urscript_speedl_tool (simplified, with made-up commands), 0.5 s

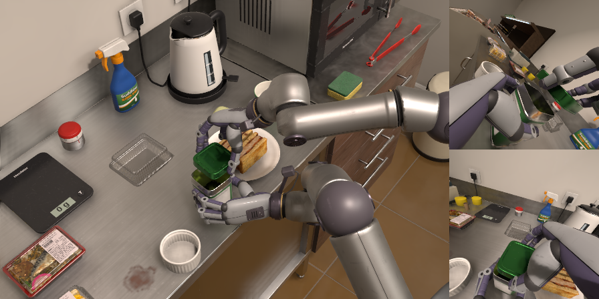R -50 888 786, -27 93 -26, -70 -1 71, 75, tips 17 4 137, 27 96 138, 5 96 138, -11 28 71. L -64 974 770, -66 18 73, 74 0 67, 67, tips 17 -10 137, 26 -93 138, 6 -93 138, -16 -93 134. Camera 1045, -3 74 67, 100 3 0

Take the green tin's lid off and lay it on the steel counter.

right: speedl(in_tool([-0.181, -0.011, -0.062, 0.03, 0.00, -0.06]), a=5)
right: rq_move(109)
right: set_thumb([0.000, 0.000, 0.000])
right: set_index([0.000, 0.000, 0.000])
right: set_middle([0.000, 0.000, 0.000])
right: set_ring([0.000, 0.000, 0.000])
left: speedl(in_tool([0.003, 0.006, 0.001, -0.49, 0.00, 0.08]), a=5)
left: rq_move(128)
left: set_thumb([0.000, 0.000, 0.000])
left: set_index([0.000, 0.000, 0.000])
left: set_middle([0.000, 0.000, 0.000])
left: set_ring([0.000, 0.000, 0.000])
